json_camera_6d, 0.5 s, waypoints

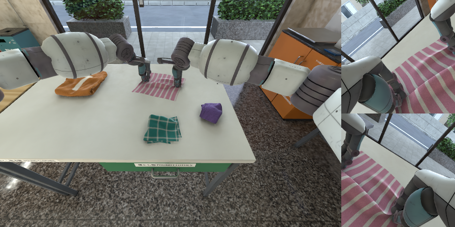R 38 -176 766, -1 69 73, 7 -73 68, 0, tips 20 47 154, 30 61 154, 7 62 155. L -153 -209 796, 0 67 74, -35 70 -63, 0, tips 21 -57 150, 33 -64 154, 6 -60 152. Base. Head 0 48. Camera 1271, 0 -67 -74
{"right": {"position": [0.038, -0.176, 0.766], "rotation": [-0.997, -0.057, 0.046, 0.073, -0.726, 0.684], "gripper": 0.000, "thumb": [0.020, 0.047, 0.154], "index": [0.030, 0.061, 0.154], "middle": [0.007, 0.062, 0.155]}, "left": {"position": [-0.153, -0.209, 0.796], "rotation": [0.936, 0.262, -0.234, -0.351, 0.696, -0.626], "gripper": 0.000, "thumb": [0.021, -0.057, 0.150], "index": [0.033, -0.064, 0.154], "middle": [0.006, -0.060, 0.152]}, "base": [0.000, 0.000, 0.000], "head": [0.003, 0.838]}

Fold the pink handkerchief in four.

{"right": {"position": [0.038, -0.174, 0.770], "rotation": [-0.997, -0.057, 0.046, 0.073, -0.725, 0.685], "gripper": 0.000, "thumb": [0.026, 0.084, 0.137], "index": [0.028, 0.040, 0.144], "middle": [0.007, 0.050, 0.148]}, "left": {"position": [-0.153, -0.205, 0.800], "rotation": [0.936, 0.263, -0.233, -0.352, 0.691, -0.632], "gripper": 0.000, "thumb": [0.025, -0.079, 0.140], "index": [0.029, -0.045, 0.145], "middle": [0.007, -0.054, 0.149]}, "base": [0.000, 0.000, 0.000], "head": [0.003, 0.838]}
